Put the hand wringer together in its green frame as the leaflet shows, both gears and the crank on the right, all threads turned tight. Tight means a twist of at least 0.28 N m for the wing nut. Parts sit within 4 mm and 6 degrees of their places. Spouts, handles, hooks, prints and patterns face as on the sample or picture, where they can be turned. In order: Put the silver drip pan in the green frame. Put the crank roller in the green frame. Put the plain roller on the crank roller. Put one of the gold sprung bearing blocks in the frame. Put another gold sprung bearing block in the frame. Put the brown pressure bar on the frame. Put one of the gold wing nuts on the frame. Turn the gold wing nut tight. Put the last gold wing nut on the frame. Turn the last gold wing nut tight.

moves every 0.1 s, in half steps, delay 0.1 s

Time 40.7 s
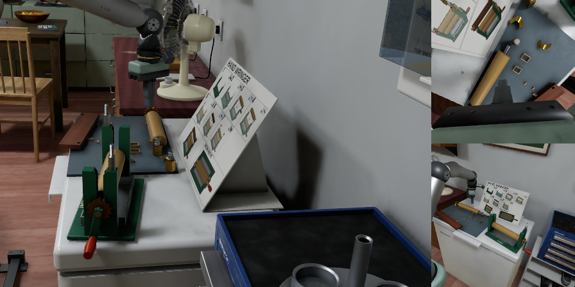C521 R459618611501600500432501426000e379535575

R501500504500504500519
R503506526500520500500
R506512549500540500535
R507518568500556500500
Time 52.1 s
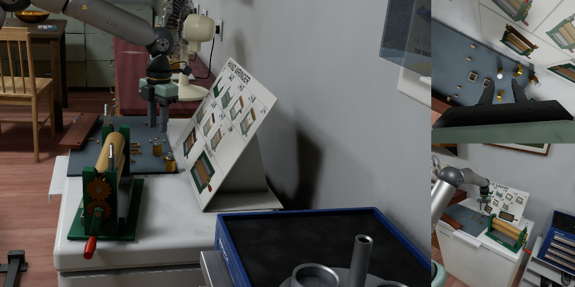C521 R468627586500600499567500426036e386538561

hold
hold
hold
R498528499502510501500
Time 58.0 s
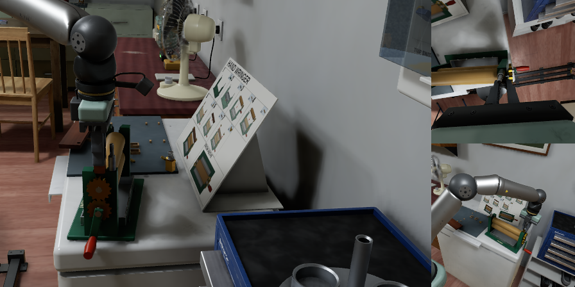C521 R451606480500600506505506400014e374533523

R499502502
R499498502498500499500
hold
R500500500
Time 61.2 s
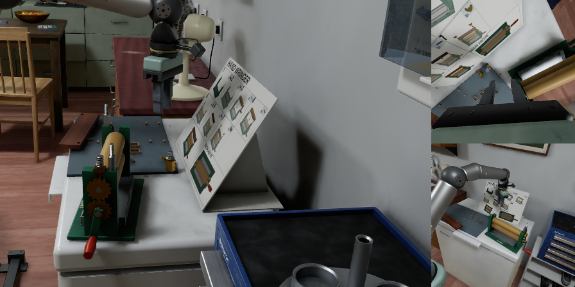C521 R474603550499600500460500408033e384535552

R519606559501516498500
R516588548500514500500
R514566535500510500500
R507536519
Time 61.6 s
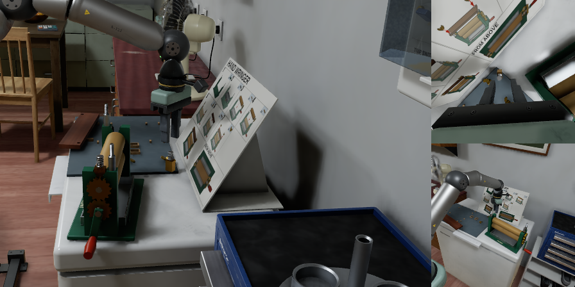C521 R478625561499600500450499413033e391542557

R501510504
hold
R499500502500500500500
R500500500
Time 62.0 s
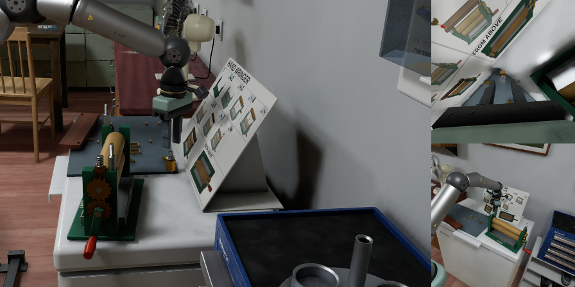C521 R479628563500600500449500414033e392543559

hold
hold
hold
R498528499500508500500
R496554501500514500500
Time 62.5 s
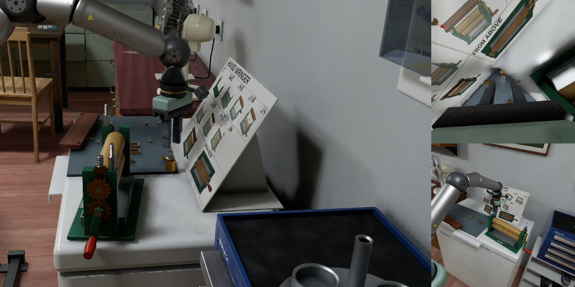C521 R479628563500600500448500415033e392543559

R498558501
R500544500
R502524499501502498500
R500510500
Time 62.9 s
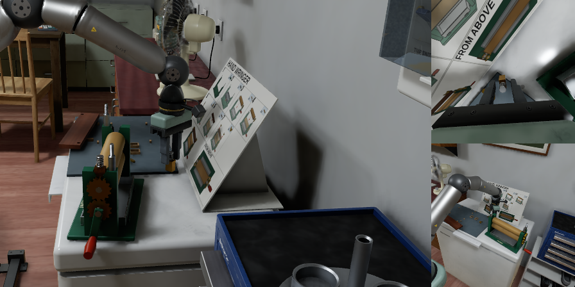C521 R478640563500600500443500418033e395546559

R498502499500500500500
R500500500
hold
R500500500500500500467
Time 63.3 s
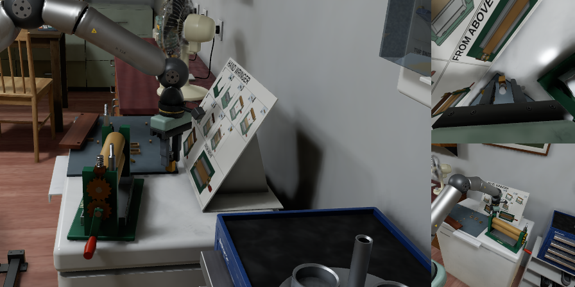C521 R478640563500600500443500418033e395546559

hold
hold
hold
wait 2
R499470498
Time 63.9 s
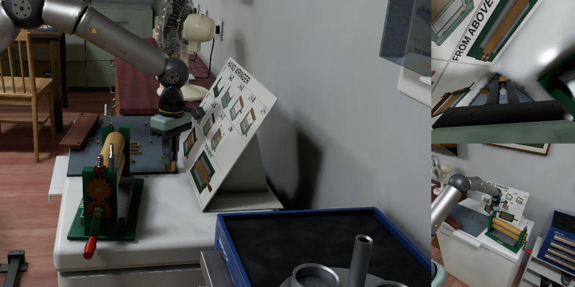C521 R478640563500600500443500418014e395546559

R493438496500496500500
R479412486502484499500
R466398479504470499500
R458392472506462500500
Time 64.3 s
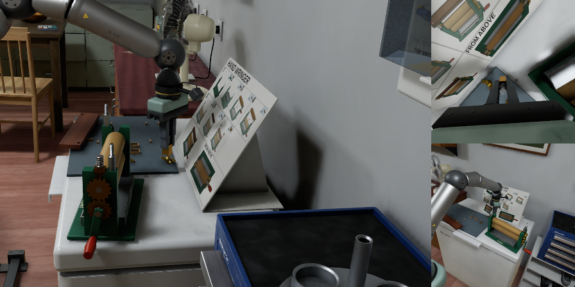C521 R475625561501600501451501413014e390541558

R454396471506460500500
R447400467506458500500
R438408461506458500500
R426436451506460500500
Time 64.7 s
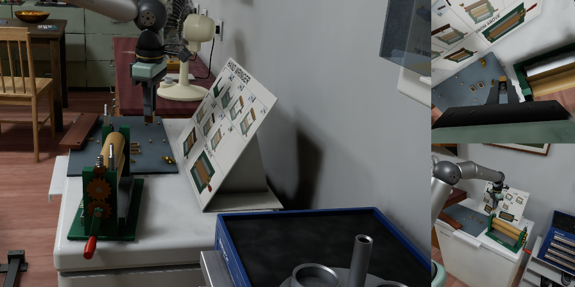C521 R464602554501600506480506402014e376529552

R417468447506466500500
R432504459504474499500
R458528472502484499500
R483526487
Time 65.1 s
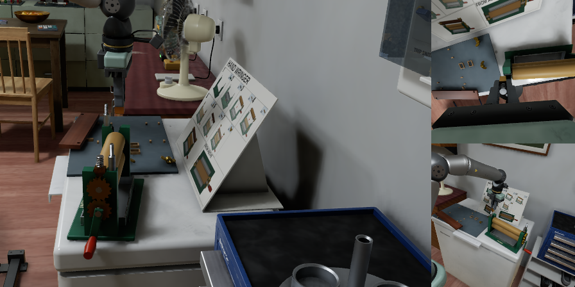C521 R449598544500599510504510401014e361521547

R495508497500498500500
R500500500
hold
hold
R502512499
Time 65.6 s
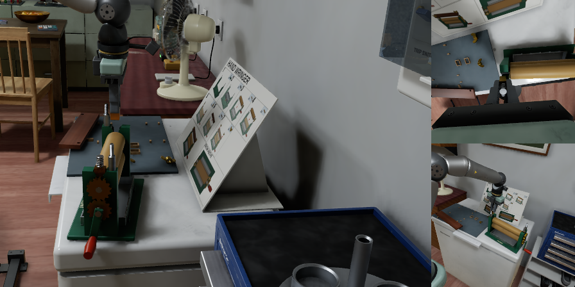C521 R447600543500599510506510401014e360520546

R502524499500502500500
R502524499
R500518500
R501510498
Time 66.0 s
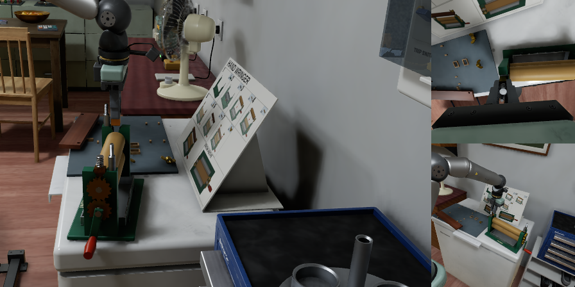C521 R447604543500599510505510401014e361521546

R502504494
R501502496494500500500
R501504498488500499500
R500504500486500498500
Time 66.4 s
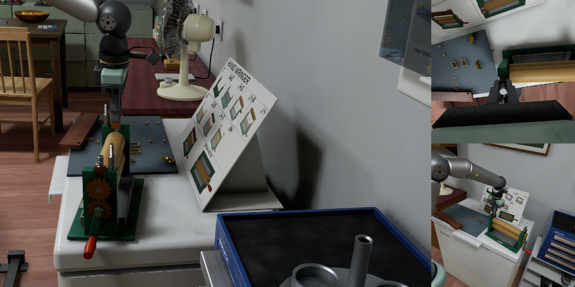C521 R448606542500600509505509401014e362521546

R499502502488500499500
R499502502492500500500
hold
hold
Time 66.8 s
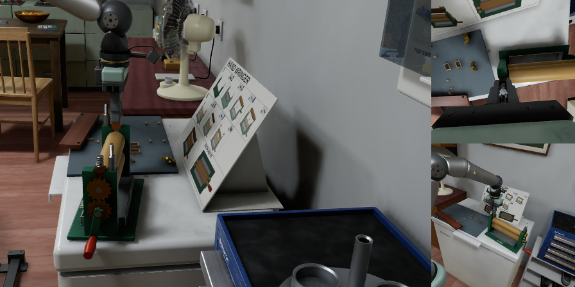C521 R448606543500600500505500400014e361521548

R500506500
R500514500
R500518500
R500516500500500500516
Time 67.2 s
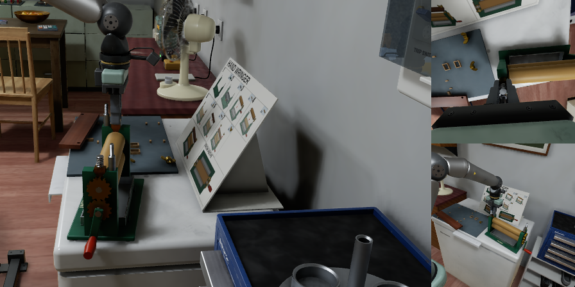C521 R448608543500600500505500400014e362521548

R500510500
hold
hold
hold
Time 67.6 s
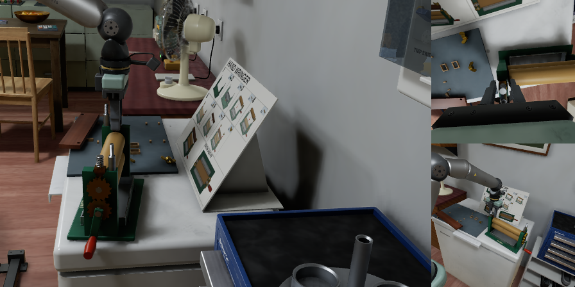C521 R448610543500600500505500400030e362521548

hold
R499470502
R497438503500498500505
R493412512500484500500
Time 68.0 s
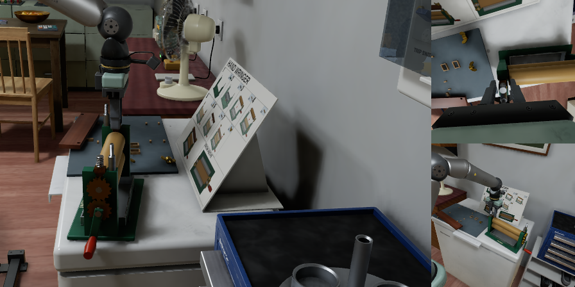C521 R448608543500600500505500400030e361521548

R486400527500468500506
R471410552498458499500
R458430574498454501506
R449458592499450502500
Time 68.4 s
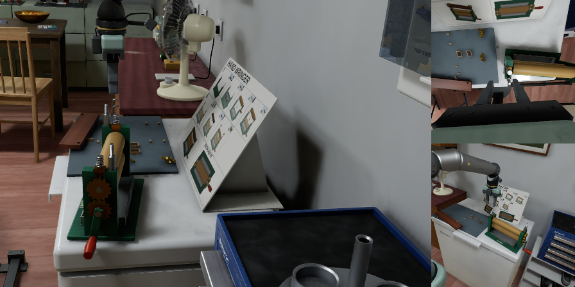C521 R444588549501600500526500403041e354518550

R445480599500448500506
R441494604500452500500
R443502605500454500506
R444516601501454502500
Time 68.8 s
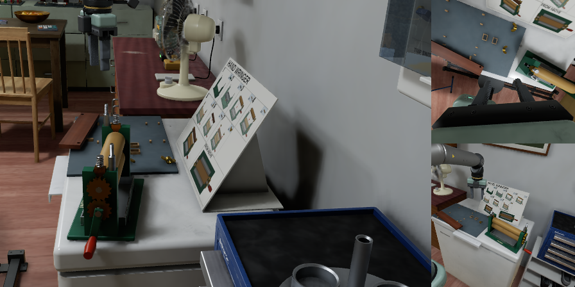C521 R432582571501600499560499420053e343515554

R445532597501454502506
R450550592500452500500
R454566585500450500506
R460582572500452500500
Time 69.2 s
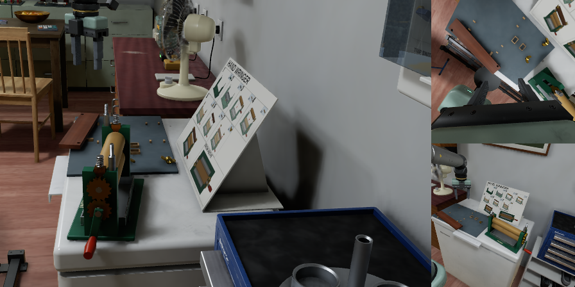C521 R420588593500600499585499448065e338514557

R465594563500454500506
R468598558502456501500
R471596552502458501503
R476580543500466500500
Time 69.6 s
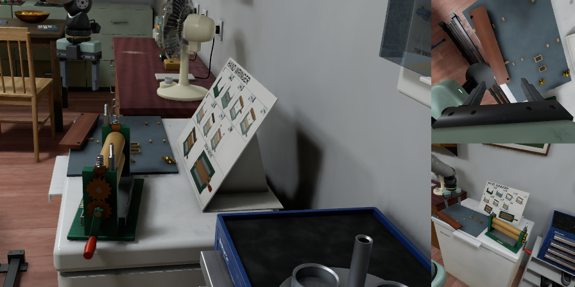C521 R411609608500600499598500481077e343515560

R483560533500474500500
R491534516502486501500
R497510505
hold
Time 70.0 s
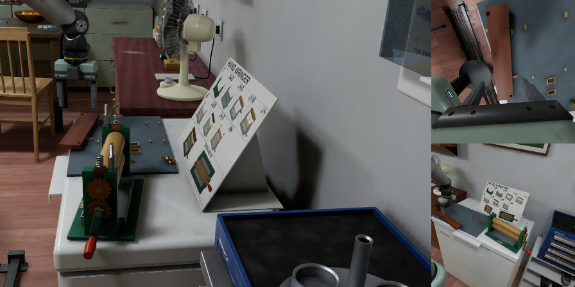C521 R408622615500600500600500501080e349517563

hold
hold
R500526500
R502556501
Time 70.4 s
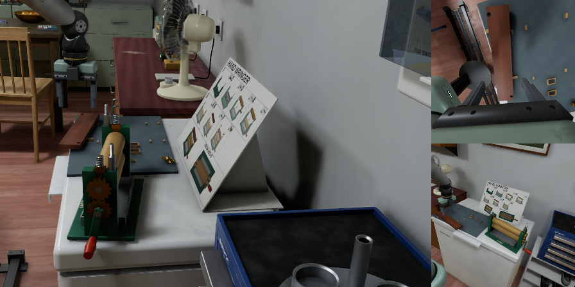C521 R407623615500600500600500501080e349517563

R501574502
R499578502
R500564500
R500542500
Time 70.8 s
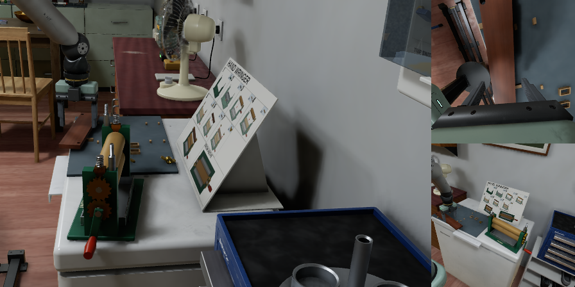C521 R407639615500600500600500501080e358520567

R500522500
hold
R500502500
R500500500500500500460
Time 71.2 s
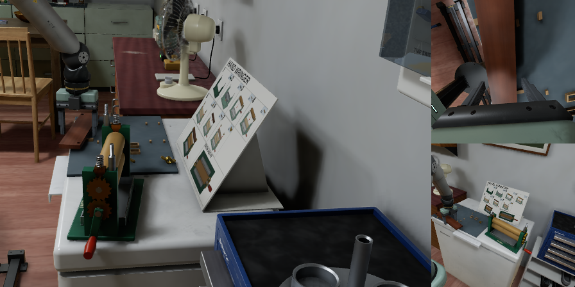C521 R407643615500600500600500501080e361522568

R500500500500500500460
R500500500500500500460
R500500500500500500490
R500500500500500500490
R500500500500500500490
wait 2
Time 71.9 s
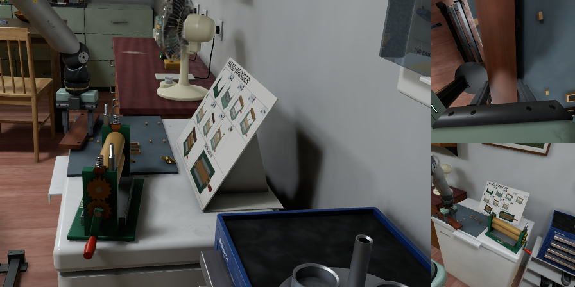C521 R407643615500600500600500501057e362522568

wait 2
R502470494
R505440483
R512426456
R522424427
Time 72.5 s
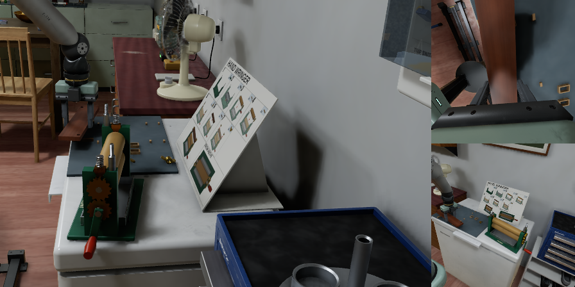C521 R408635612500600500600500501057e357520566

R526424412500500500500
R524426409498498499500
R527428408
R527426408
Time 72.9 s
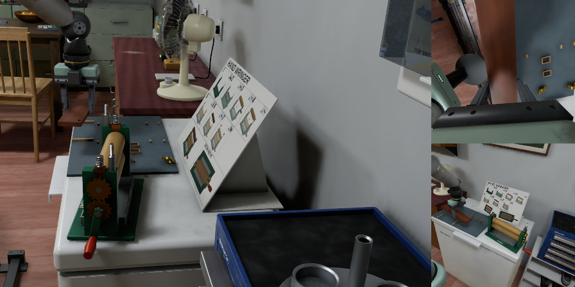C521 R414618593500600500600500502057e345515558

R527426408500500500500
R525428407
R526436403500498500500
R529444398
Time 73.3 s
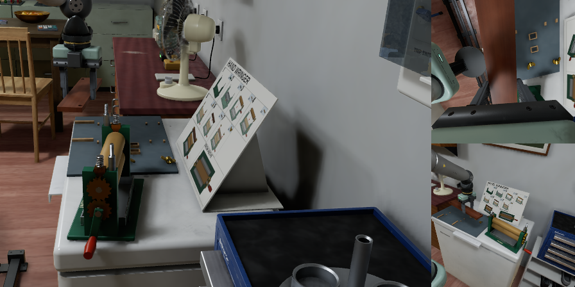C521 R420602572500600500600500503057e336513554

R530454394
R531464390
R532478387
R533488385500498500500
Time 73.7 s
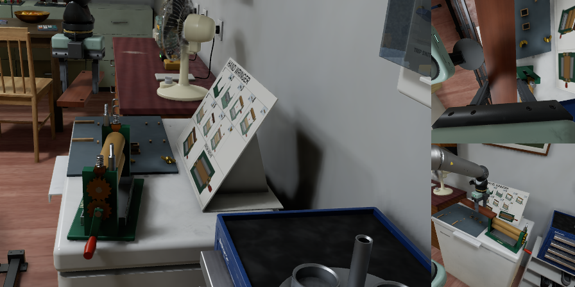C521 R426592548500600500600500504057e337513551

R533494385
R533498385
R533500385
R532500388
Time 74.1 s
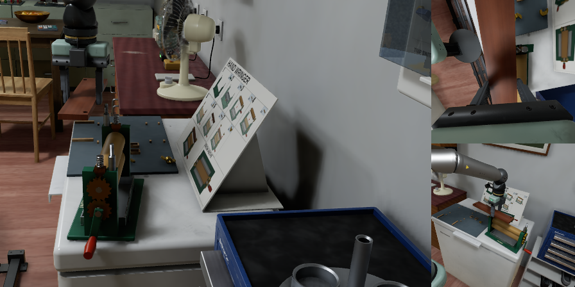C521 R434591522500600500600500505057e346516546

R527500408
R521500431498498499500
R510500463
hold
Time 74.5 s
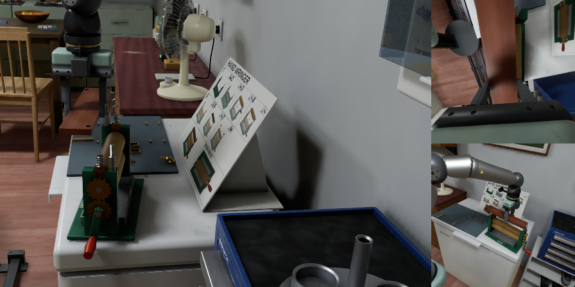C521 R439592504500600500600500505057e356519538

hold
R499498502
hold
hold
hold
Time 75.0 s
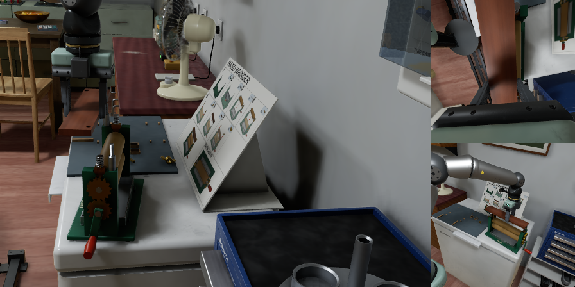C521 R439591503500600499600500505057e356520538

R520504501502500501500e514508485
R539506502504500501500e532518480
R543510501504500501500
R540508505504500499500
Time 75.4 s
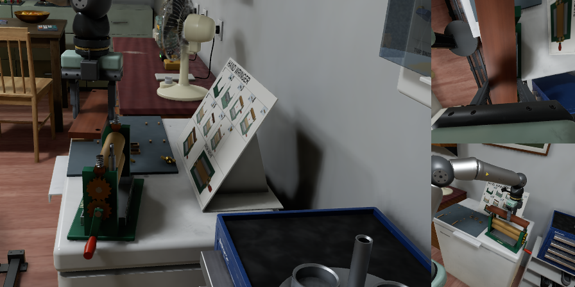C521 R445593503500600501600500505057e360522536

R526510503
R513514499502500501500
R504512501
R502510501
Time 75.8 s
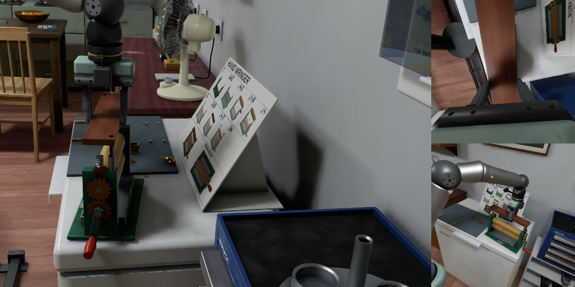C521 R449595504500600503600500505057e365525534

R500508500498500499500
R500506500
R500502500498500499500
R502500501498502499500
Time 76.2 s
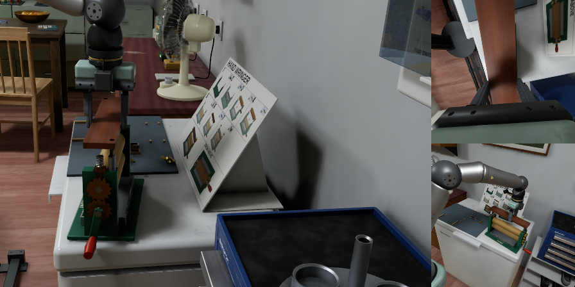C521 R450597504500600502600500505057e366525534

R502500501
R502500501500502500500
R500502500
R500504500500500500500
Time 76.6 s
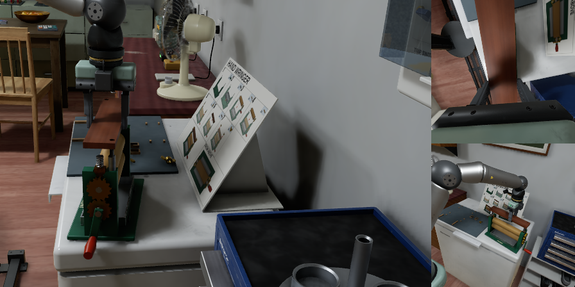C521 R450597504500600501600500505057e366525534

R500512500
R500522500
R500522500
R500516500
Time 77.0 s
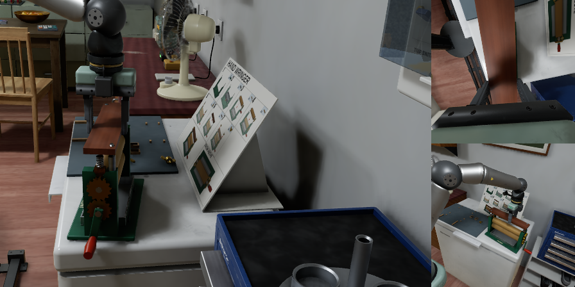C521 R450601504500600501600500505057e366525534

hold
hold
hold
R500500500500500500519
hold
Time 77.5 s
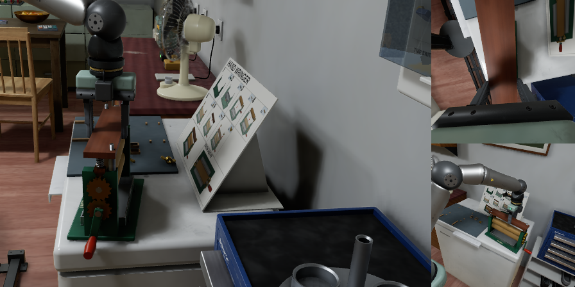C521 R450602504500600501600500505057e366525534

hold
hold
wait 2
R500472506
R499444518498498499497
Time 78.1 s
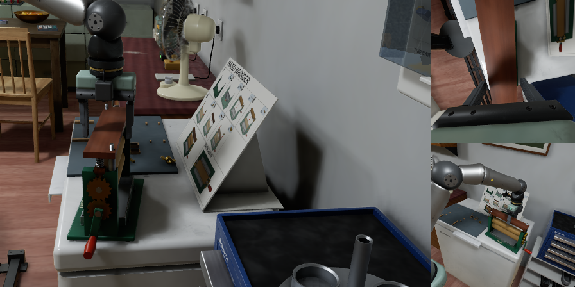C521 R450602504500600501600500505076e366525534

R499432551499494498500
R500434585498490499497
R499444603498488499500
R499458612498488499500
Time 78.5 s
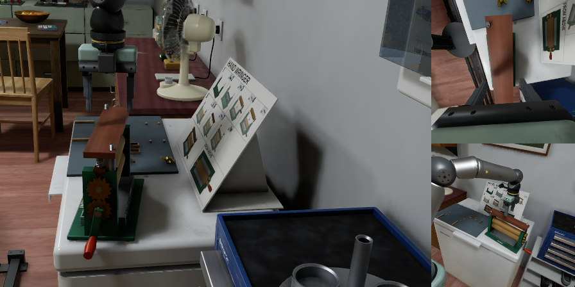C521 R450589515501600500600499509070e362522539

R500478618498490499500
R500498618498490499495
R500528610498488499500
R499558597498486499497
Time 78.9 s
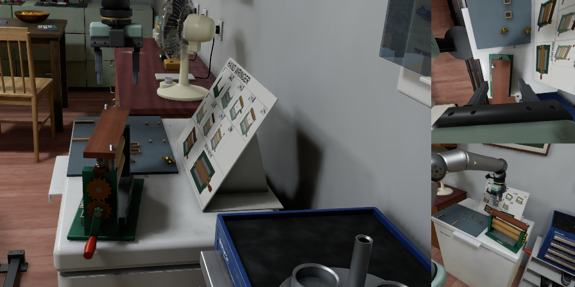C521 R449583541501600498598499518065e358520546

R501584581498486499500
R499600564498488499497
R500608554498488499500
R500610546498488499500
